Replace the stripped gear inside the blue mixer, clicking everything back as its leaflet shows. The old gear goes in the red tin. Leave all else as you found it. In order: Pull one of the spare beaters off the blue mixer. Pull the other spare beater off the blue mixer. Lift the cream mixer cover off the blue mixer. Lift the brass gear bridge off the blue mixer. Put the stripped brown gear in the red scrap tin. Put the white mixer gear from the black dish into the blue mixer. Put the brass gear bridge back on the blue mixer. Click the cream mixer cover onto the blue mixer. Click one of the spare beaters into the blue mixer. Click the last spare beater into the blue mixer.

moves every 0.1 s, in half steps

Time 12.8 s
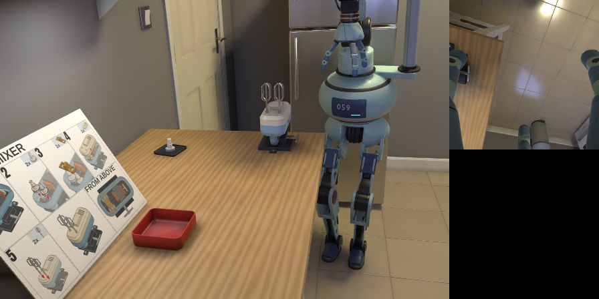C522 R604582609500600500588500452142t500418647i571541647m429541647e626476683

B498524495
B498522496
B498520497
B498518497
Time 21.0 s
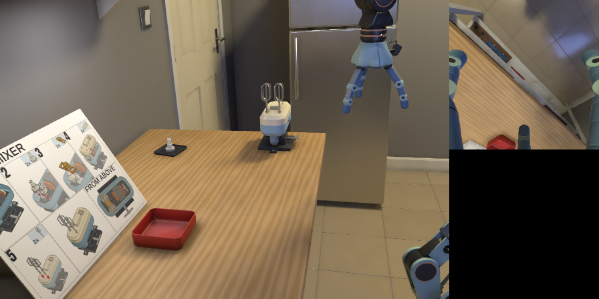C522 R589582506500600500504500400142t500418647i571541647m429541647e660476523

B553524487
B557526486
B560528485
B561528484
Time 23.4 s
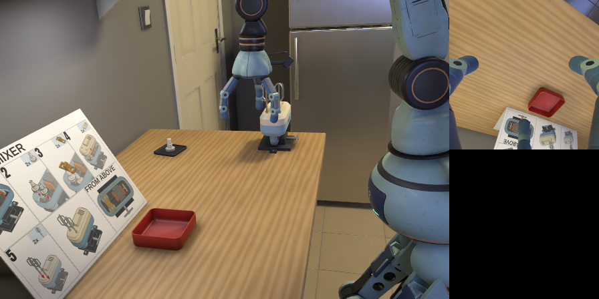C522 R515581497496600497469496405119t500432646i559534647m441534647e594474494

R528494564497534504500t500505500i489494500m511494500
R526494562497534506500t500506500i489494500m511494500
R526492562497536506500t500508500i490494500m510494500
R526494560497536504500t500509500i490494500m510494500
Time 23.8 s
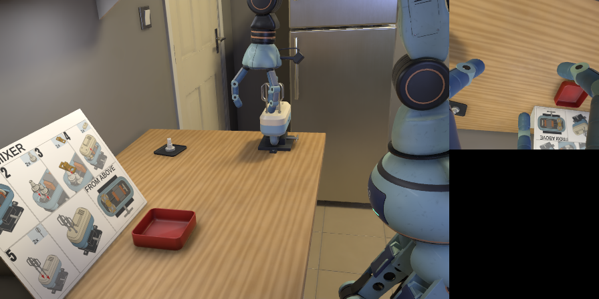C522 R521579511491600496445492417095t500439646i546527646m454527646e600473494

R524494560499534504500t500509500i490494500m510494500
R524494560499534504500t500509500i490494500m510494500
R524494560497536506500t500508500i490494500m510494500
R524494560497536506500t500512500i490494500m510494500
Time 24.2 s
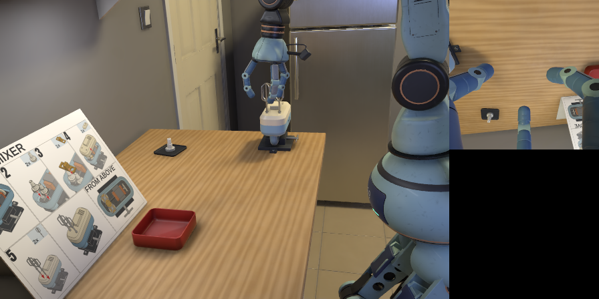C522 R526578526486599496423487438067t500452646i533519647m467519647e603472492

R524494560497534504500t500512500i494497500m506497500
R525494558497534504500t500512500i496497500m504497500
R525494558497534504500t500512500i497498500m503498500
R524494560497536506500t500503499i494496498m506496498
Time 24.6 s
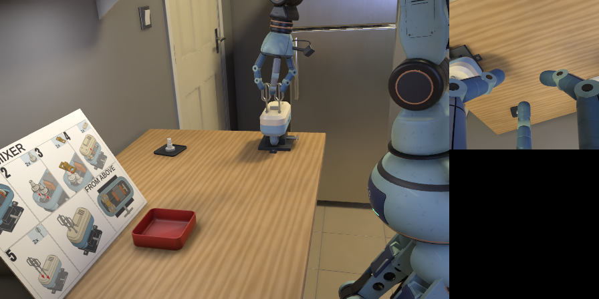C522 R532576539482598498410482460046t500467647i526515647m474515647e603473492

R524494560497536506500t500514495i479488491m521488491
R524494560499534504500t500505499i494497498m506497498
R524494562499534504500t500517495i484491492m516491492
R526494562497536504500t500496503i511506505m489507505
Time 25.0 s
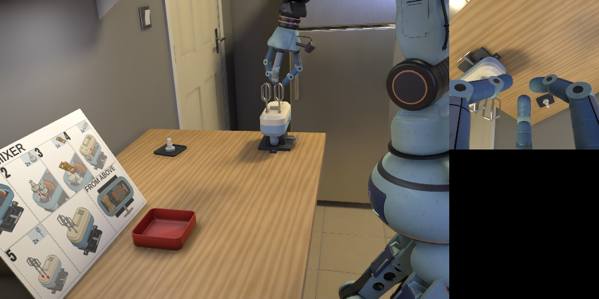C522 R537575553477597501404478486019t500478644i513508642m487508642e601473493

R528494564497536504500
R526494564497534506500
R526494564497534506500t500497501m494503502
R524494562497532504500
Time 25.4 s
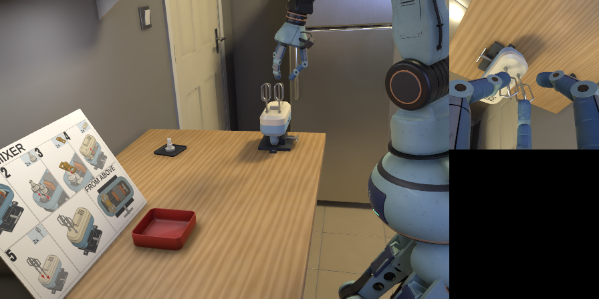C522 R542574567474597504404474513038t500472647i523513647m477514647e598473497

R520494549500526502500i501501500
R514498534500518502500
R506498517
R501500504
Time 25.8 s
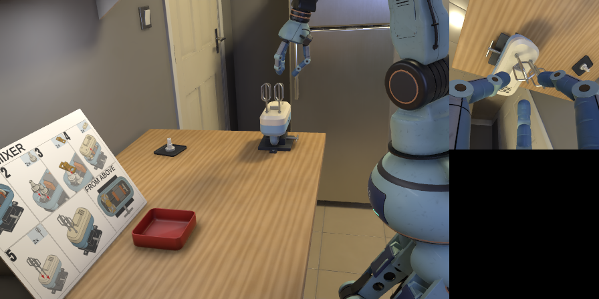C522 R545573575473596507407472526040t500472647i524514647m476514647e597474500

hold
hold
R495520507
R490542515
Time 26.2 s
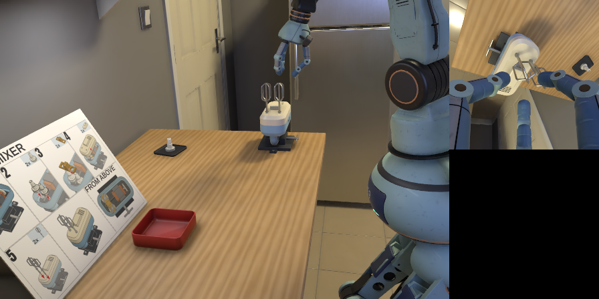C522 R545574576474596507407473526040t500472647i524514647m476514647e596474502

R486548514
R487544508t500505500i496497500m505497500
R490540503
R492534503t500505500i496498500m505497500
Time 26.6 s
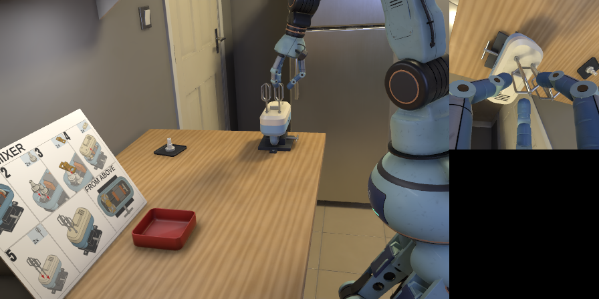C522 R542584578474596507407473526033t500476647i522512647m479512647e592476508

R496520503t500505500i495498500m505497500
Rt500505500i495498500m505497500
Rt500505500i499500500m505497500
Rt500505500m506497499
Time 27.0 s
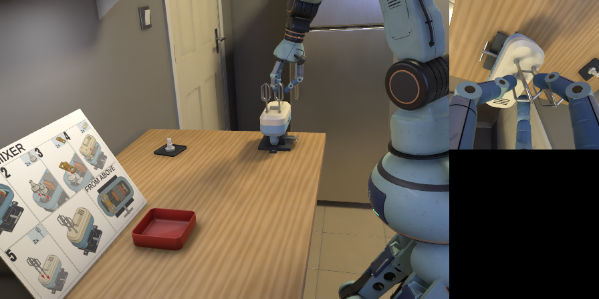C522 R542587578474596507407473526023t500481647i519510647m483509647e591476510

Rt500505500i501501499m506497499
R498500500t500505500m506498500
Rt500505500m505498500
Rt500505500m505498500
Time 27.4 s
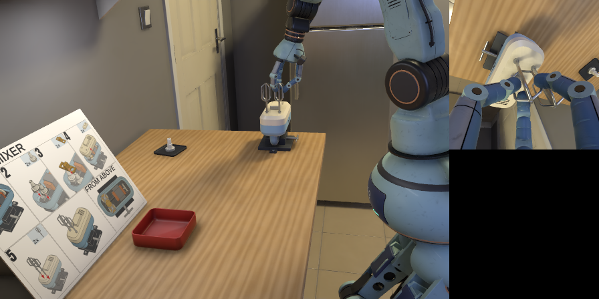C522 R542587578474596507407473526015t500488647i520511646m489505647e591476510

Rt500505500m506498499
R500500500t500505500m501500499
Rt500505500
Rt500503498i495498499m506497497
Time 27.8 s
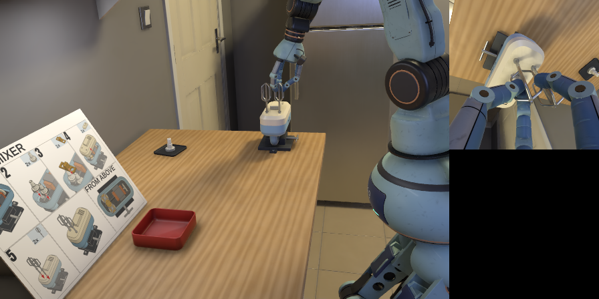C522 R542587579474596507407473526011t500493647i520511646m491505647e591476510

Rt500509494i486493494m516491491
Rt500514490i480489489m523488485
R500496500t500516489i479490487m525487481
R498482498t500517488m527486477
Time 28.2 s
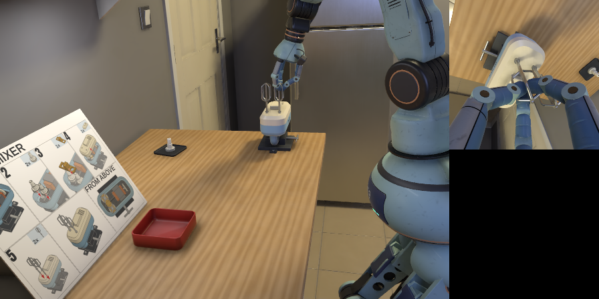C522 R542587579474596507407473526000t500497644i510504642m494502646e591476510

R498464498t500518487i483493489m530484473
R500446498t500512492i488495494m522488483
R500436498t500511493i489496494m521488484
R496444485498504498500
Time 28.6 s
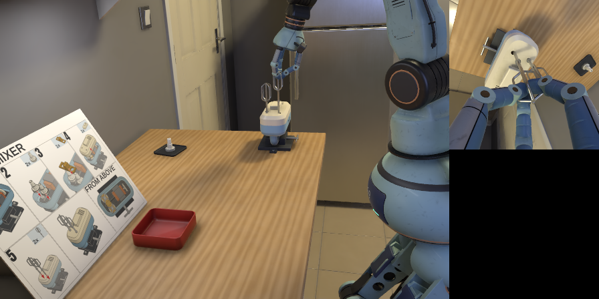C522 R542576578474596508407472526000t500498643i510504642m495502645e594475505

R490460468495508493500t500512492i488495493m523488482
R481484443490514487500t500511493i489496495m521489484
R476508422486520482500t500512492i488495494m523488482
R473530414483524480500
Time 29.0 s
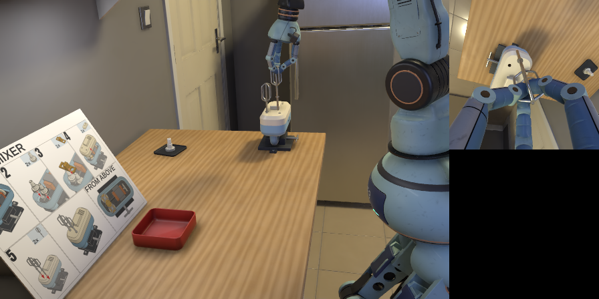C522 R538572566483599504409483537000t500499643i510505642m495502645e596474499

R472542411483526480500t500515490i485494491m525486479
R471548413483526480500t500517488i483492489m527485476
R473550414481526479500t500518487i482491488m529484474
R473550414480526481500t500519486i481491487m530484473
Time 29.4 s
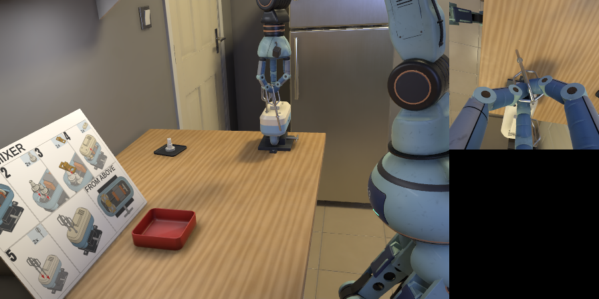C522 R533582546499600493417503555000t500499643i510505642m495502645e591475501

R471550413480526481500i481491488
R471550413483526480500
R473550414483526480500
R473550414480526481500
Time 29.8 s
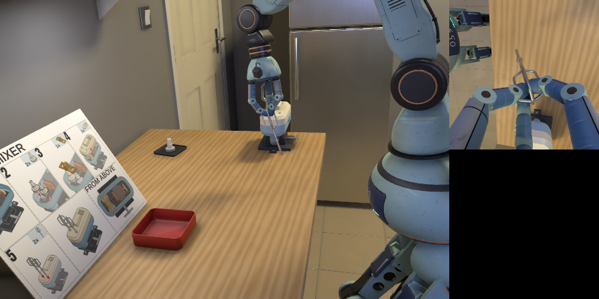C522 R528593527512597480431523569000t500499643i510505642m496502645e580479504

R473550414480526481500
R473550416480526481500t500519485i482492489m530484472
R472548422482524481500
R478538439486520486500
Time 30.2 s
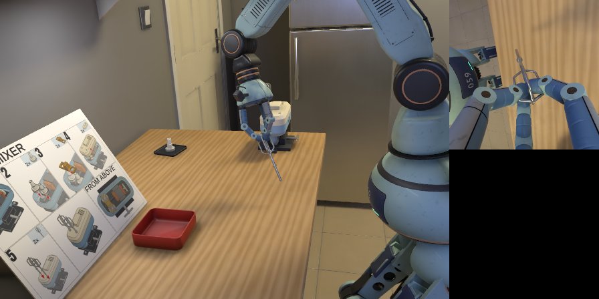C522 R523604508522591465450541576000t500499643i510505642m496502645e567485506

R485526458489514492500
R493512479494508497500
Rt500518487i485494493m528485475
R500500500t500514491i492498498m523488482
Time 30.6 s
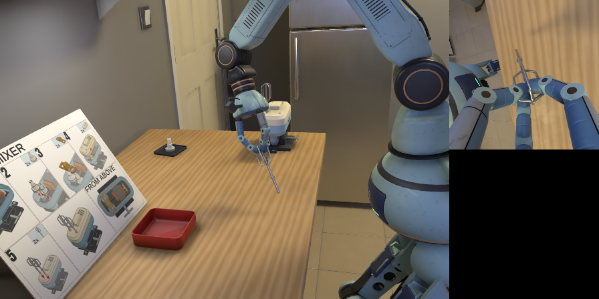C522 R521607502523588460457547577000t500499643i510505642m496502645e563488506

hold
R500504502t500511493i491497496m523487481
R497520506
R494538511t500508495i493498497m518490487
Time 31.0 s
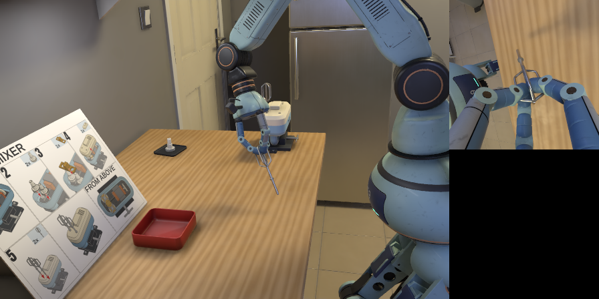C522 R521608502523588459457547577000t500500643i511505643m496502645e562489507

R492546515498498500500t500503498i497499499m506496496
R490548517t500499500i501501500m499501500
R487552522500500502500t500498500i502501500m498501500
R484554530
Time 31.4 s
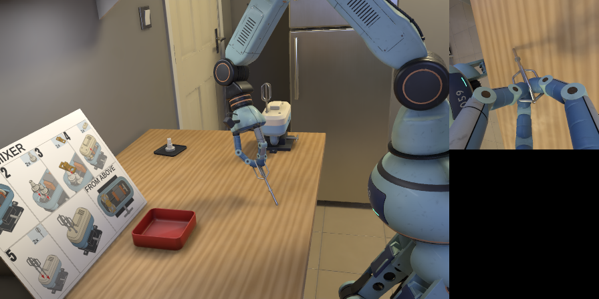C522 R518620506523588459456548576000t500498643i511506643m494504646e554496511

R484558530
R484560526
R489554519t500500499m501500499
R494542511t500492500i505503501m494504499
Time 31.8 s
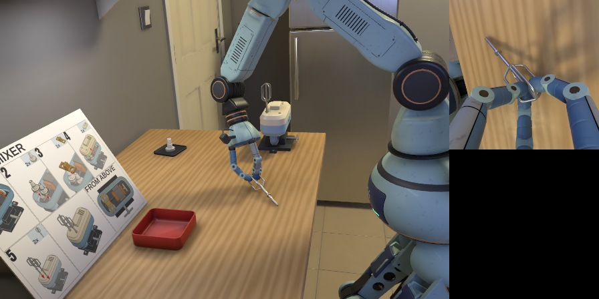C522 R516631511523588458456548576002t500496644i513507644m492505646e546505517

R497524506t500475501i518510502m483510499
Rt500471502i521512502m481511499
Rt500479502i513508501
Rt500495501i501501500m495502501
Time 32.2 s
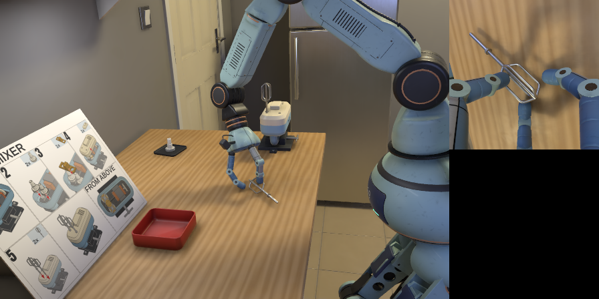C522 R515635512523588459456547577048t500469645i531517646m475516645e545507518

Rt500503501i493497500m501499501
Rt500504501
hold
Rm501499500
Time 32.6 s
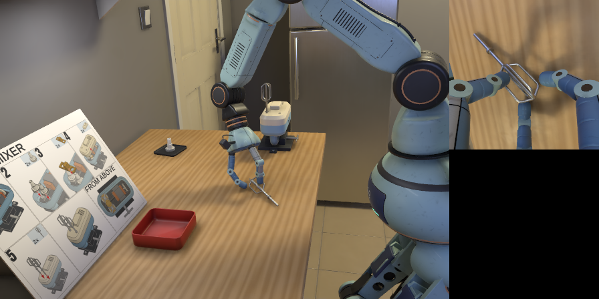C522 R515635512523588459456547577041t500472646i525515646m476515646e545507518

hold
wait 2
R495478509
R491456521
R496444532503494504500
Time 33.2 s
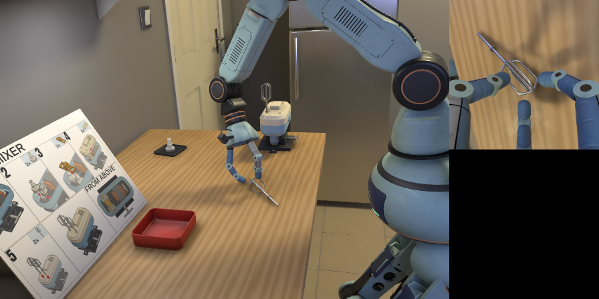C522 R514632514523588459456547577040t500472647i525514646m476514646e547505518

R503436541507490509500
R513428552510484513500
R524424562514478516500
R528422564518474519500
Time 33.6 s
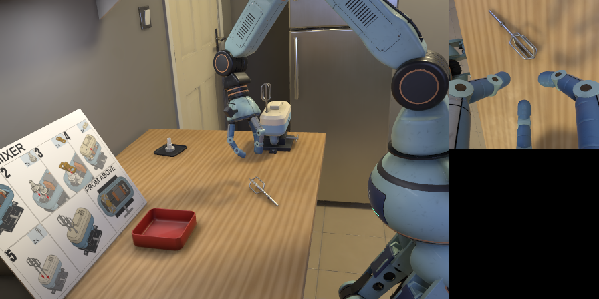C522 R516615526518593468443536574040t500472647i524514646m476514646e558494516

R526422562518474519500
R526422562518476519500
R526422564517476520500
R528422564517474520500
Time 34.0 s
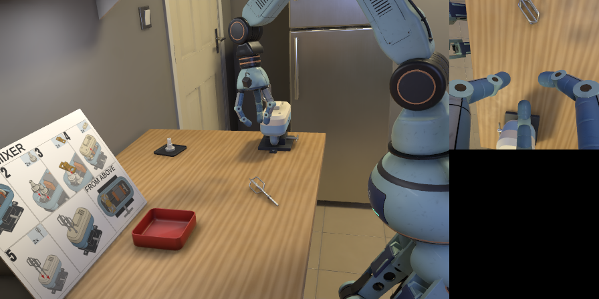C522 R521600539508598481427519566040t500472647i524514646m476514646e574483511

R528424564518474519500
R526424564518476519500
R525424566517476520500
R529438572515474520500
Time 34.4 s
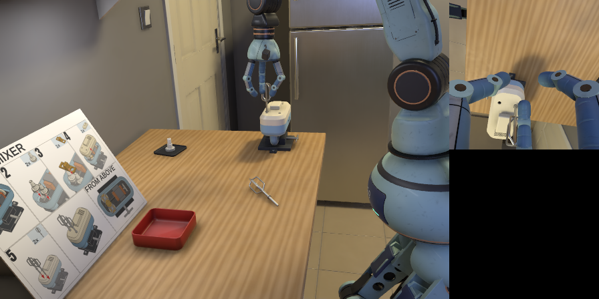C522 R526581556492600495413496550040t500472647i524514646m476514646e587477506

R532454579516474518500
R533474583518476519500
R533490583518478519500
R525498566512484514500
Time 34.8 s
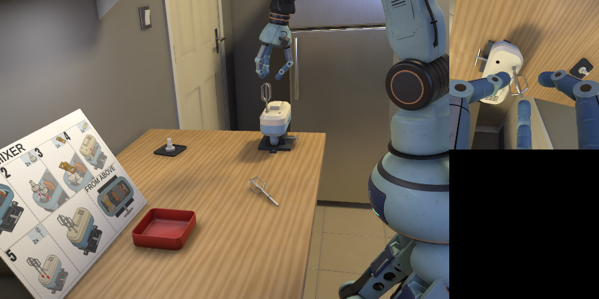C522 R533574574478597504408477531040t500472647i524514646m476514646e592475506

R516500547509490509500
R509502523505494505500
R503502506
hold
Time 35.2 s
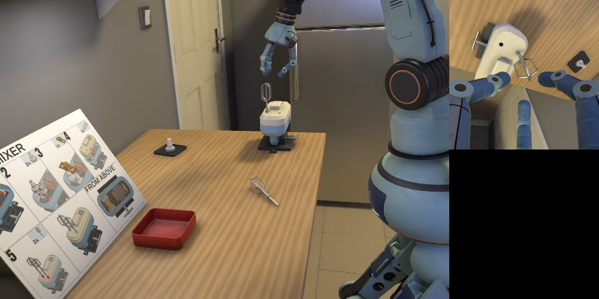C522 R535574581473596507407472526040t500472647i524514646m476514646e592476508

hold
R494518499
R490538501502500498500
R488544502
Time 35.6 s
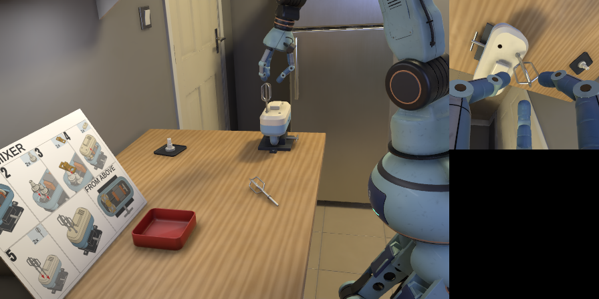C522 R534578581474596507407473525040t500472647i524514646m476514646e590476510

R488540502t500505500i497498500m503498500
R490536503
R492530503t500505500i497498500m504498500
R496518501t500505500i496498500m504498500
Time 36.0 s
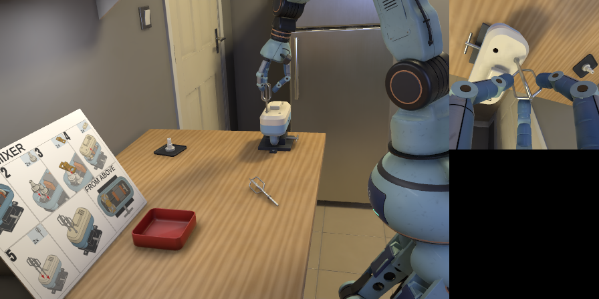C522 R532587581474596507407473525032t500477647i522512646m479512646e587478514

R498506500t500505500m504498500
Rt500505500i496498500m504498500
Rt500505500i501501500m499500500
Rt500505500m499500500
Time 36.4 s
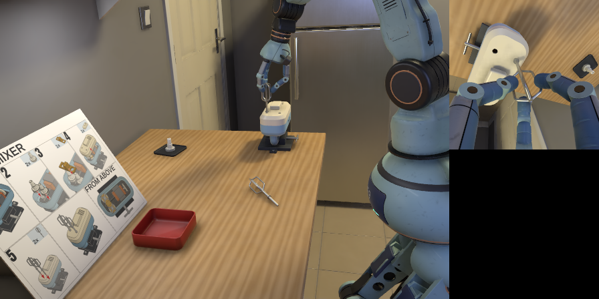C522 R532587581474596508407473525025t500484647i520512647m481511647e586478514

Rt500505500
Rt500505500
Rt500505500
Rt500505500
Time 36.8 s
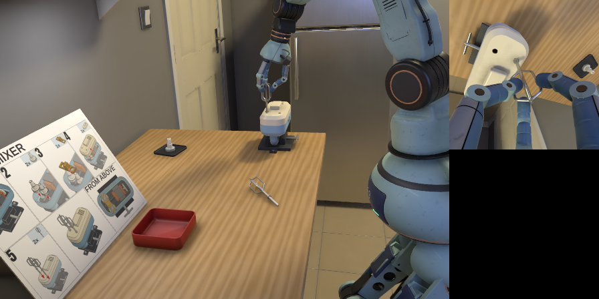C522 R532587581474596508407473525022t500490647i521512646m480511647e586478514

Rt500505500
Rt500505500
Rt500503498i495497498m505497498
Rt500512492i483490492m517490491
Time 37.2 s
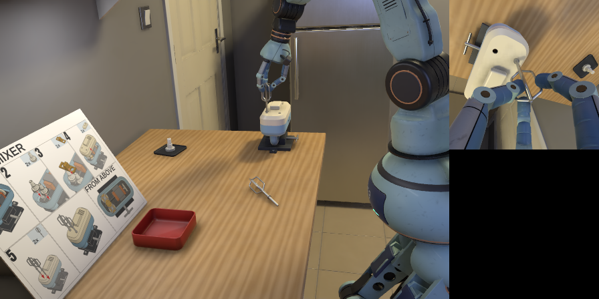C522 R532587581474596508407473525016t500494646i520511646m482509646e586478514

Rt500520485i472484483m528485482
Rt500522484i472485481m527485481
Rt500521486i481490487m521488485
R498494502
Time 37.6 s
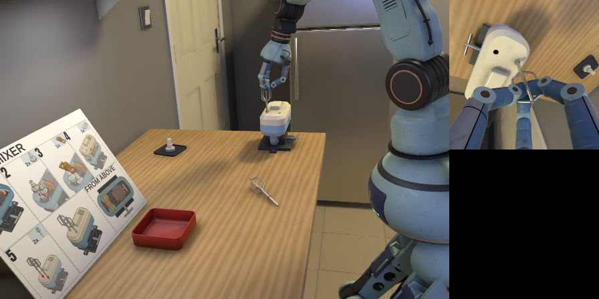C522 R532587581474596507407473525000t500498643i508504640m493504641e586478514

R498480502
R498466500i481489486m521488484
R500448498t500520486
R500436498
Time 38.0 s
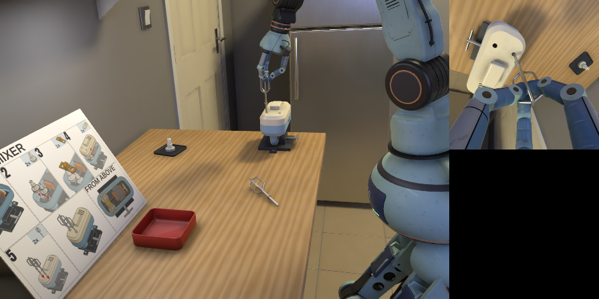C522 R532578581474596508407473525000t500499644i508505641m492505642e589477511

R491442491501498496500
R481460477501492490500i480488485
R465480461502484482500m522487483
R451496447501480478500
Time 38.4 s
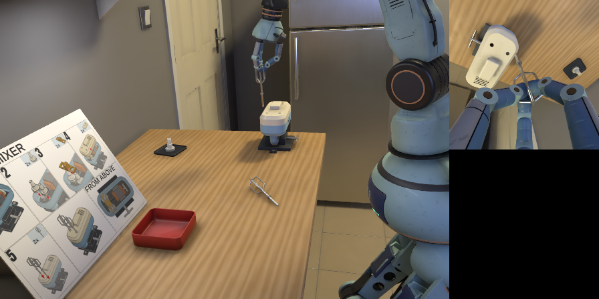C522 R526571575483598507403482517000t500500644i508505642m492505642e589476507

R445512440501476474500
R447524442501474474500t500521485
R451538445501474474500t500520486i479488484
R454548449501476474500
